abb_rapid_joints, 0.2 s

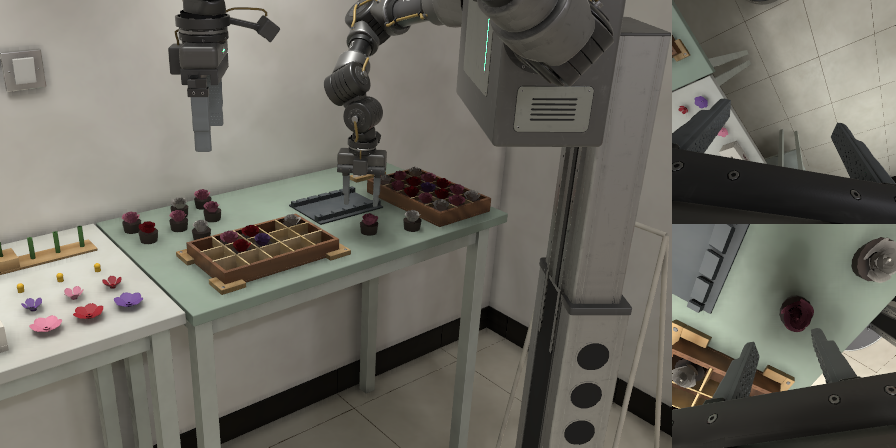R joints 68 56 -112 126 -62 -32 73, 308 -343 90, 0 0 -100, -99 17 0, 58. L joints 129 30 -129 93 -72 33 146, 555 304 453, 0 0 -100, 0 100 0, 110. Torso joints 934. Base. Camera 400 1273 738, -2 -91 -40, -100 2 1
T_ROB_R: MoveAbsJ [68.4,56.3,-112.4,125.5,-61.8,-32.4,73.3], vmax, fine, tool0;
T_ROB_R: g_MoveTo 57.9;
T_ROB_L: MoveAbsJ [129.4,30.2,-128.6,93.0,-72.0,32.5,146.4], vmax, fine, tool0;
T_ROB_L: g_MoveTo 110.0;
Set_torso [934.4];
Set_base [0.0,0.0,0.0];

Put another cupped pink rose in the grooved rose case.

T_ROB_R: MoveAbsJ [66.8,58.6,-112.9,127.7,-61.0,-34.6,72.4], vmax, fine, tool0;
T_ROB_L: MoveAbsJ [129.3,30.1,-128.7,92.6,-72.0,32.6,146.2], vmax, fine, tool0;
